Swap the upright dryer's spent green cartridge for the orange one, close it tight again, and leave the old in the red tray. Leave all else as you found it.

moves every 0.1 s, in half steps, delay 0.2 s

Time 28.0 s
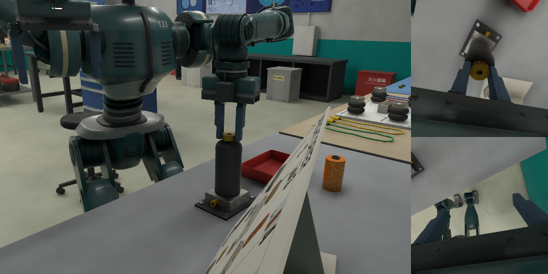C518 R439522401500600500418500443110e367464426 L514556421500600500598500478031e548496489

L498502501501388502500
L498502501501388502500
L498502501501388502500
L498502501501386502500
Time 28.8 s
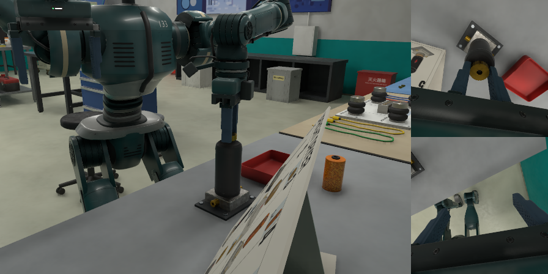C518 R439522401500600500418500443110e367464426 L514556421501600500502500600031e547490489

L498502501501386502500
L498502501501396502500
L498502501501432502500
hold
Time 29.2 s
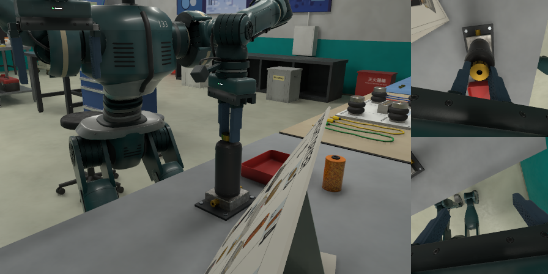C518 R439522401500600500418500443110e367464426 L514556421501600500437501577031e546487489

hold
hold
L498502501501500502514
L498502501501500502507
hold
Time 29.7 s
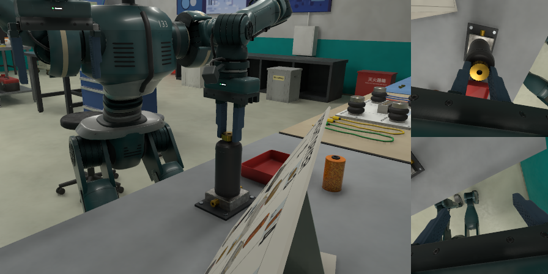C518 R439522401500600500418500443110e367464426 L514556421500600500428501569031e545487489

L500498500500502500500
L500498500500526500500
L500500500500570500500
L502500499500600500500
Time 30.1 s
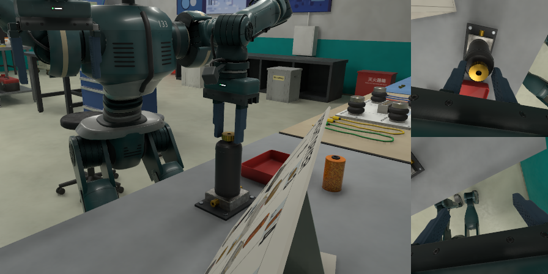C518 R439522401500600500418500443110e367464426 L514556422500600500433500575038e546487489

L501500498498612499500
L500500500498612499500
L500500500500612500500
L500500500500612500500
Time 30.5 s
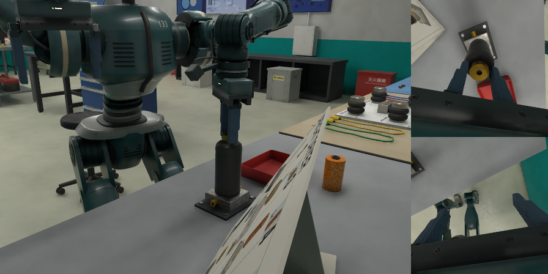C518 R439522401500600500418500443110e367464426 L514556421500600500495500600038e547491489

L500500500500614500500
L500500500498614499500
L500500500498612499500
L500500500500612500500e499504498
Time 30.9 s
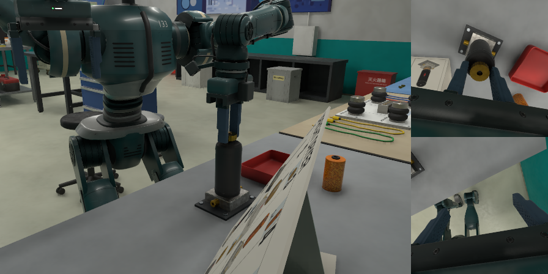C518 R439522401500600500418500443110e367464426 L514556422500600500571500571038e548494489

L500500500500612500500
L500500500500612500500
L500500500500610500500
L500500500498610501500
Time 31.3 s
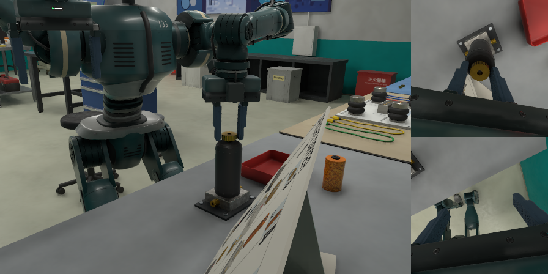C518 R439522401500600500418500443110e367464426 L514556422500600500600500494038e548496489

L500500500498612499500
L500500500499612498500
L500502500500612500500
L500500500500612500500
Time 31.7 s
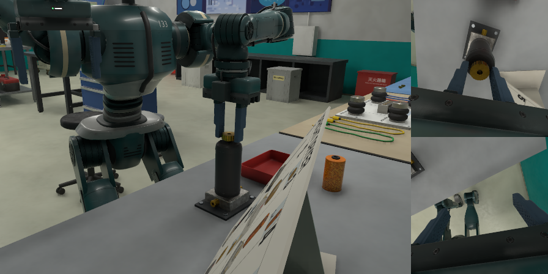C518 R439522401500600500418500443110e367464426 L514556422500600500563500423038e549498489

L502500499500612500500
L500500500500612500500
L500500500498612501500e502502501
L500500500498612501500
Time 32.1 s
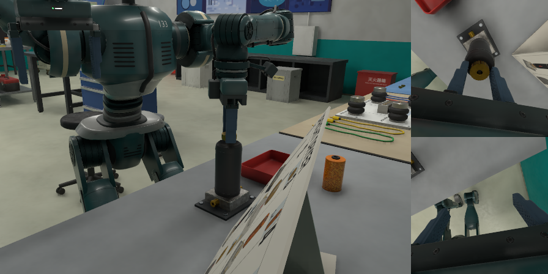C518 R439522401500600500418500443110e367464426 L514556422500600500475500403038e549500488

L500500500499614498500
L500502500499614498500
L500500500500612500500
L500500500500614500500
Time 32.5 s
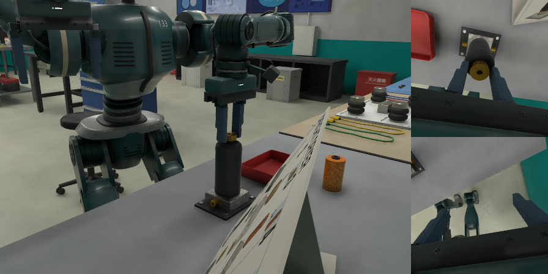C518 R439522401500600500418500443110e367464425 L514556422500600500417500444038e549501488

L500500500500612500500
L500500500500586500500
L500500500500544500500
hold
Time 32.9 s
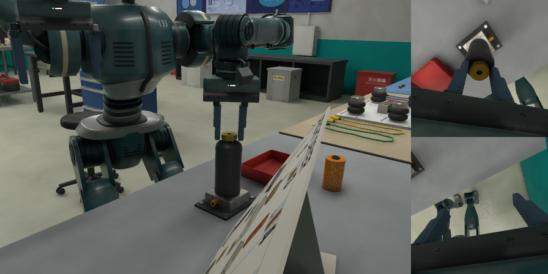C518 R439522401500600500418500443110e367464425 L514556422500600500404500527038e549502488

hold
L500500500500500500489
hold
hold
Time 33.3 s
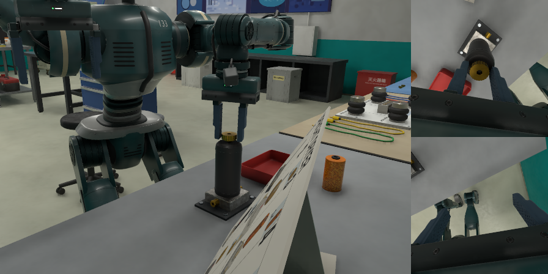C518 R439522401500600500418500443110e367464425 L514556422500600500406500533038e549503488

hold
hold
L500500500500498500494
L500500500500474500500
L500498500500430500500
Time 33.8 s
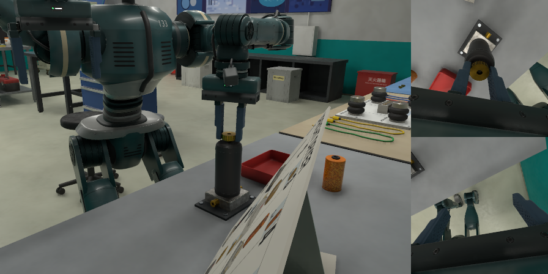C518 R439522401500600500418500443110e367464425 L514556422500600500405500532031e549503488

L500498500500398500500
L500498500500390500500e498486499
L500498500500388500500
L500500500500388500500
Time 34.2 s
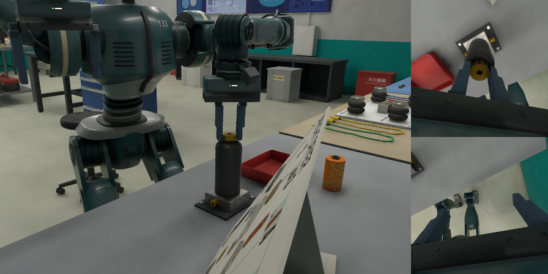C518 R439522401500600500418500443110e367464426 L514556422500600500405500469031e549501488

L500500500500388500500
L500500500501386502500
L500500500501386502500
L500500500502388501500
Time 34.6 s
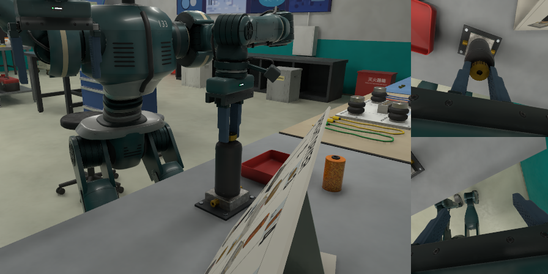C518 R439522401500600500418500443110e367464426 L514556422500600500459500409031e549500489

L500500500502388499500
L500500500500388500500
L500500500500386500500e498486501
L500500500501388502500
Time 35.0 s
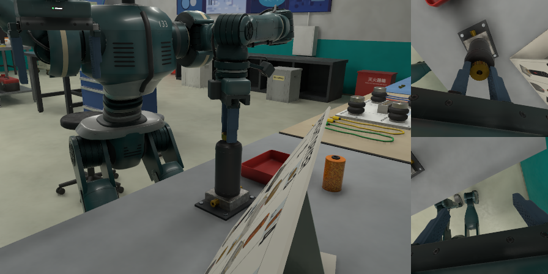C518 R439522401500600500418500443110e367464426 L514556421500600500540500408031e549499489

L500500500501386502500
L500500500502388501500
L498500501502388501500
L498500501501388502500
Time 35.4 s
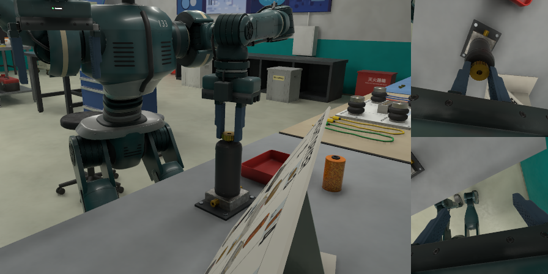C518 R439522401500600500418500443110e367464425 L514556421500600500595500468031e549496489

L498500501501388502500
L498500501501386502500e496484501
L498500501501388502500
L498500501501388502500
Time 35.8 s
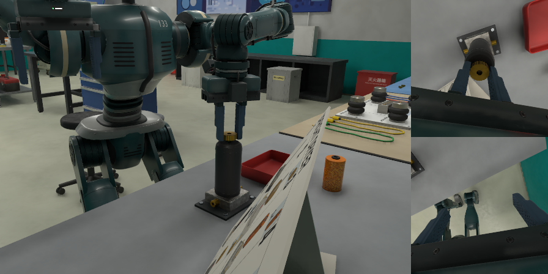C518 R439522401500600500418500443110e367464426 L514556421500600500587500549031e548494489

L498500501501386502500
L498500501501386502500
L498500501501388502500
L498500501501390502500
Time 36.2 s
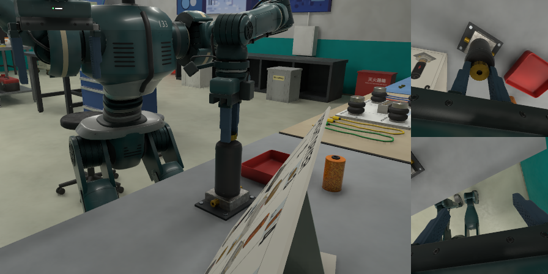C518 R439522401500600500418500443110e367464426 L514556421501600500522500598031e547491489

L498500501501388502500
L498500501501386502500e492480500
L498500501501412502500
L498500501501456502500
